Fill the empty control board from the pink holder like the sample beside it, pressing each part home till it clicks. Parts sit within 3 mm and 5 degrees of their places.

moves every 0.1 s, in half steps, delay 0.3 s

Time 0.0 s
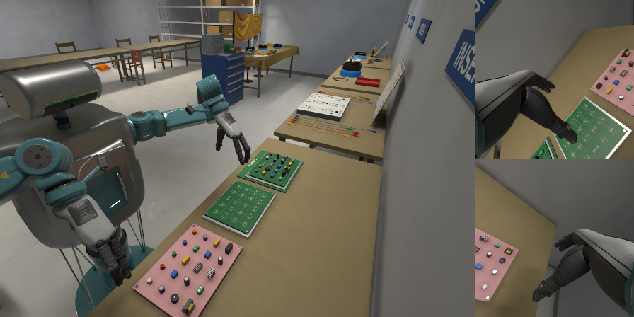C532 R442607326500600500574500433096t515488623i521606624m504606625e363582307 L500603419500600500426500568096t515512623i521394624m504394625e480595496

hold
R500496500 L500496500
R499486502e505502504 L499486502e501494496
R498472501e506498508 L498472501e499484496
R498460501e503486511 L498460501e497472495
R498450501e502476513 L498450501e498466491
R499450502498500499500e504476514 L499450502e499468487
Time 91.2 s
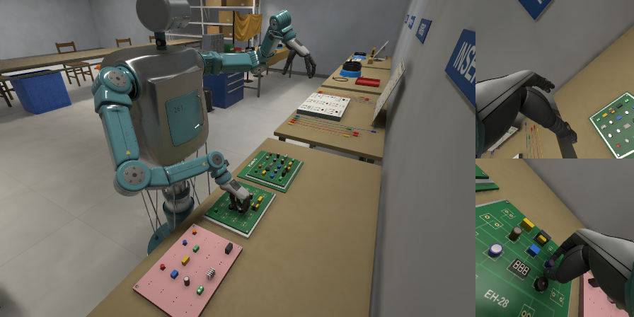C532 R509666420503600497586496449011t515528624i515564625m507545563e429607390 L570559518500600500412500548096t515512623i521394624m504394625e530559581

R491458452m499499508e482466460
R484472425502498501500m499500505e464460452
R479486405m500501504e449458452
R477496398m500500502e446460456
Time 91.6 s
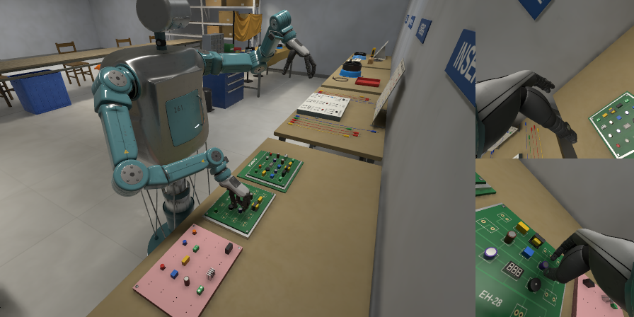C532 R509659417503600496586495449011t515529624i515565625m507544566e427603385 L570559518500600500412500548096t515512623i521394624m504394625e530560581

R479500398500498500500m500500502e448460462
R479500400m500500502
R481504407502498501500m500500502
R482514418m500500502
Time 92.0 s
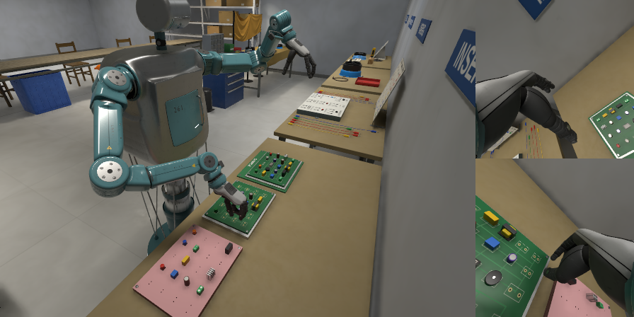C532 R504657398503600497586496450011t515529624i515565625m506544571e417594376 L570559518500600500412500548096t515512623i521394624m504394625e530560581

R488526440
R492536469m500500501
R496536491
R500530500
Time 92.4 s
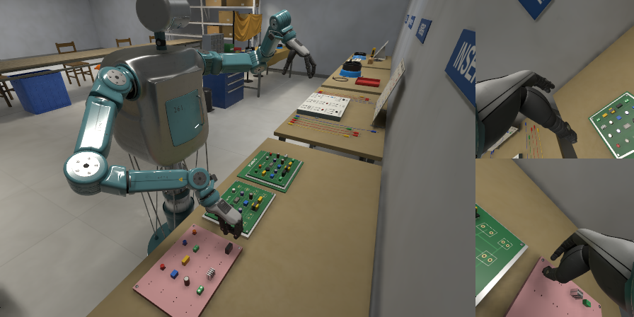C532 R501658380503600498587497451011t515529624i515565625m506544573e410590372 L570559518500600500412500548096t515512623i521394624m504394625e530559581

R500518500
hold
hold
hold
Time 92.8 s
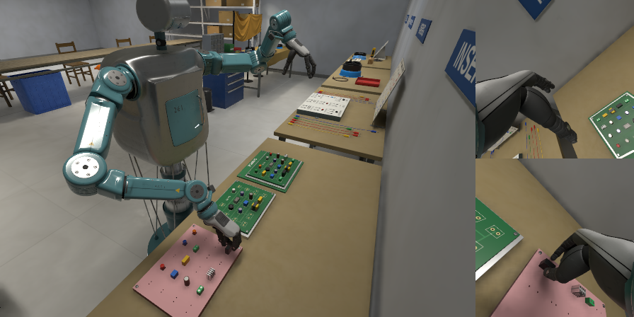C532 R500665377503600498587497451011t515529624i515565625m506544574e410592374 L570559518500600500412500548096t515512623i521394624m504394625e530559581

R501502502t500505500i500496500
hold
R499502502501500498500i500496500
R500502500t500504500i500496500
Rt500504500i500496500
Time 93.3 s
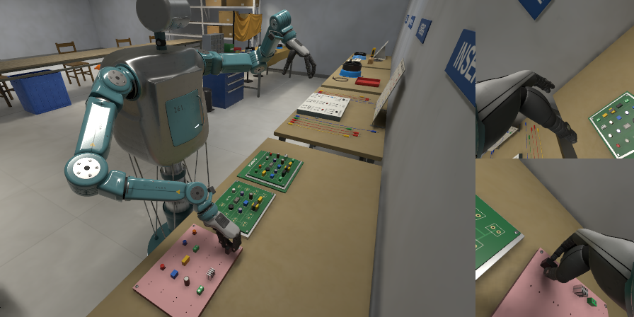C532 R500666377503600498587497451006t515532624i515563625m506544574e410592374 L570559518500600500412500548096t515512623i521394624m504394625e530559581

Rt500504500i501496500
Rt500502499i500498499
R500500500t501506498i501494498m500500499
Rt501511496i501489496m500500497
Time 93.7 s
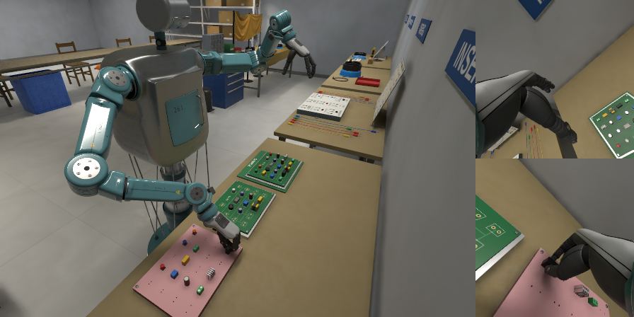C532 R500666377504600498587496451002t515534625i516560626m506544574e410592374 L570559518500600500412500548096t515512623i521394624m504394625e530559581

R500498500t501513496i502488496
R500488500t501513496m500500497
R501476502m500500497
R504460507m500500497
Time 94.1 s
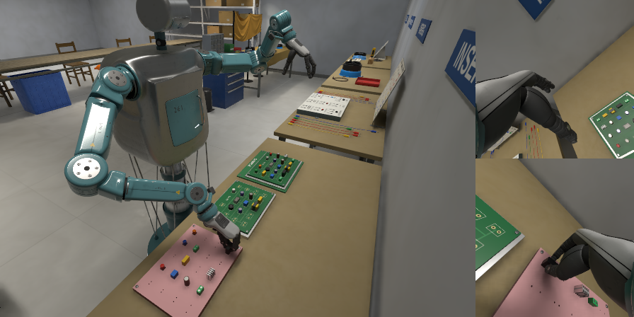C532 R500666377504600498587496451001t515535624i516558625m507544572e410592374 L570559518500600500412500548096t515512623i521394624m504394625e530559581

R509446519i502488496m500500497e507480490
R524450546e524492496
R537466575498500499500m500500497e543514510
R545484592e556530524
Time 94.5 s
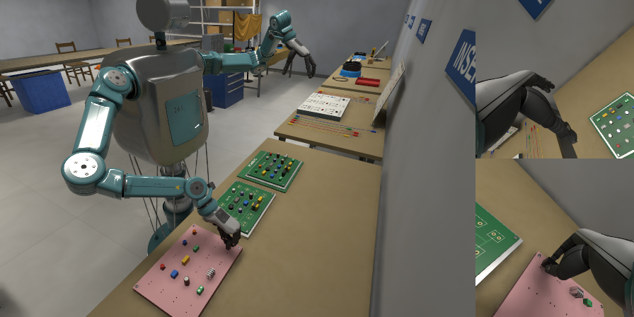C532 R501657380504600498587496451001t515536624i516558625m507544568e410589372 L570559518500600500412500548096t515512623i521394624m504394625e530559581

R546492592499500498500e562534532
R545498592m500500497
R543502589499500498500
R540512580
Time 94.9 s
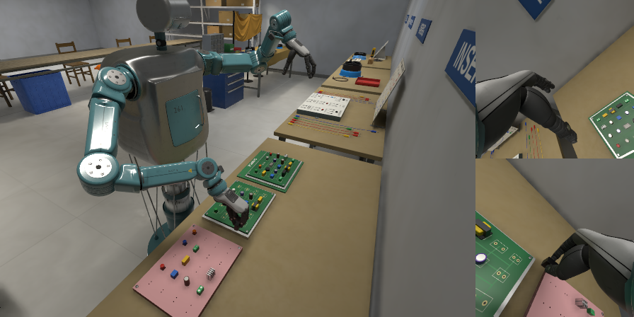C532 R510653396505600497587495451001t515536624i516558625m507544566e421594377 L570559518500600500412500548096t515512623i521394624m504394625e530560581

R533520568
R519532543
R509538519
R503532505e504506509
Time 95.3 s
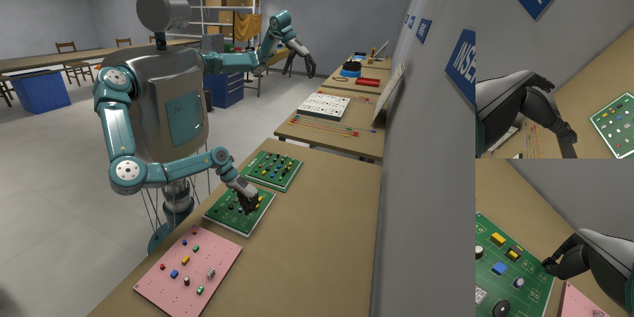C532 R518655413506600497587493451001t515536624i516558625m507544563e432601386 L570559518500600500412500548096t515512623i521394624m504394625e530560580

R501522502
R500510500
hold
hold
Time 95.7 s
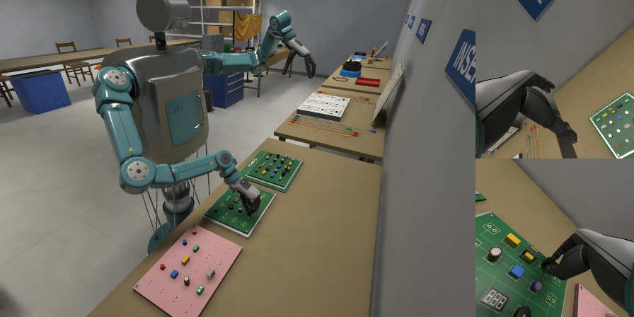C532 R519661415506600497587493451001t515536624i516558625m507544563e434603389 L570559518500600500412500548096t515512623i521394624m504394625e530559581

hold
R498502499501500498500
R496502501501500496500
R498502501
R500502500
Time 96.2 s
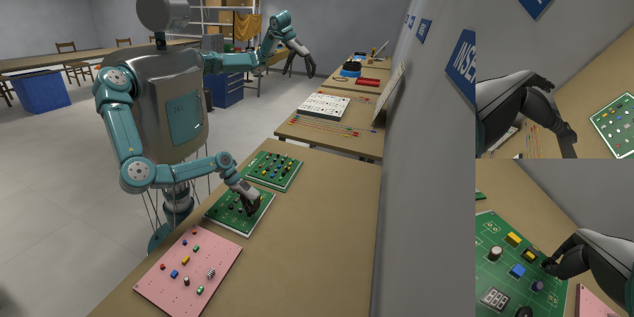C532 R519662416507600497587493451001t515536624i516558625m507544563e433604389 L570559518500600500412500548096t515512623i521394624m504394625e530559581

R500506500
R500508500
R500508500
R500506500
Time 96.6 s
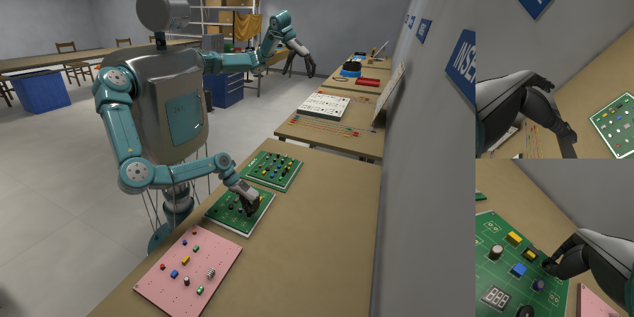C532 R519663416508600497587492451001t515536624i516558625m507544563e432604389 L570559518500600500412500548096t515512623i521394624m504394625e530559581

hold
hold
R500500500t501509497i501491497
R500498500t500503499i500497499
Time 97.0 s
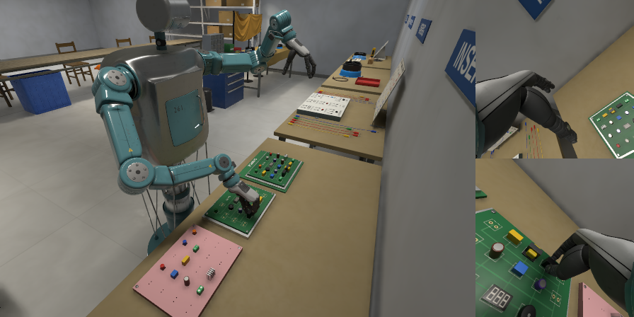C532 R519664416508600497587492451001t515536624i516558625m507544563e432605389 L570559518500600500412500548096t515512623i521394624m504394625e530559581

Rt500499500i500501500
Rt500499500i500501500
Rt500498500i500502500
Rt500498500i500502500
Rt500497500i499503500
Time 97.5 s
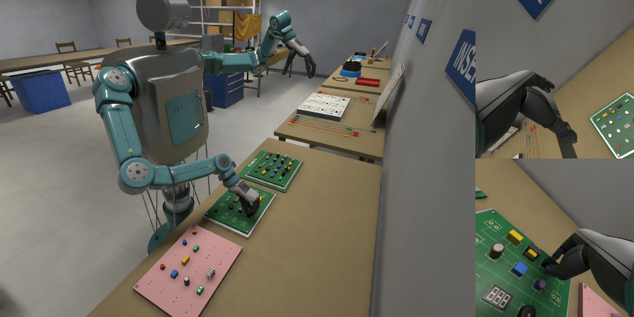C532 R519664416508600497587492451003t515534624i516560625m507544563e432605389 L570559518500600500412500548096t515512623i521394624m504394625e530559581

R500498500m500500502
R500488500i500501500m500498504
R497474497i500501500m500499507
R480466482m500500504
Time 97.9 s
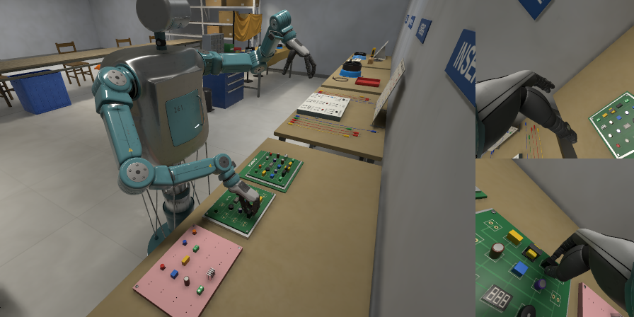C532 R519664416508600497587492451007t515531624i515563625m507544563e432605389 L570559518500600500412500548096t515512623i521394624m504394625e530559581

R460464466m500500503
R436476448499500502500m500500502
R419492435e419464448
R410500429t500499500m499500502e410456450
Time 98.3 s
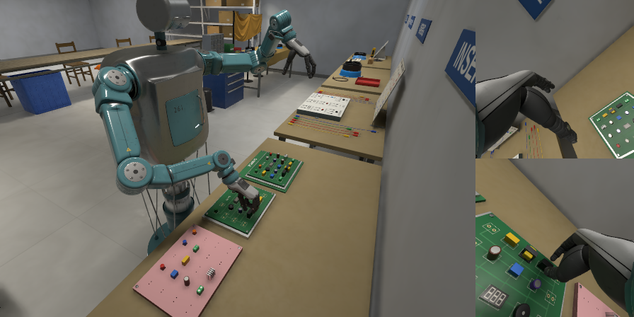C532 R515658412508600497587492451008t515531624i515564625m507543569e428602385 L570559518500600500412500548096t515512623i521394624m504394625e530559581

R410500429501500502500m499500502
R412500429m500500502
R412502429m500500502
R412502429501500502500m500501502
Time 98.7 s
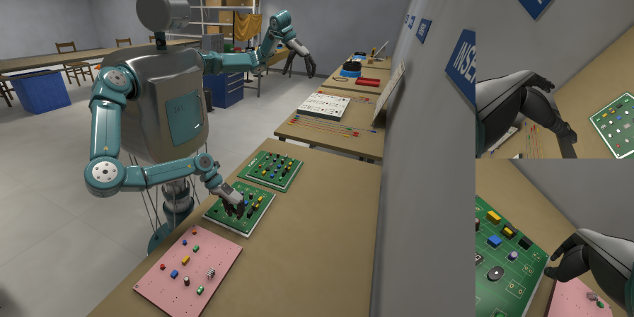C532 R499656400507600497587493451008t515530624i515564625m506543571e410594375 L570559518500600500412500548096t515512623i521394624m504394625e530559581

R412500429
R412500429499500502500
R410500429499500502500
R412500429
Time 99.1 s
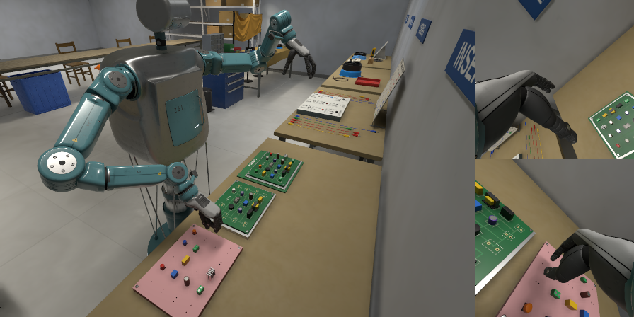C532 R481656385506600498587494451009t515530624i515564625m506543573e392581370 L570559518500600500412500548096t515512623i521394624m504394625e530559581

R414502430501500502500
R420512438
R432524447
R456538465499500502500
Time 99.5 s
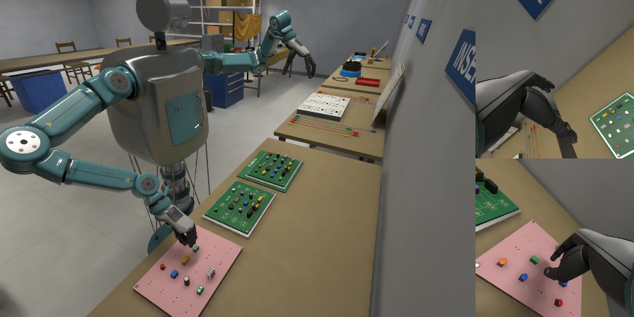C532 R460657369504600498587495451009t515530624i515564625m506543574e378566370 L570559518500600500412500548096t515512623i521394624m504394625e530559581

R478544481
R493538494
R498526499
R500514500
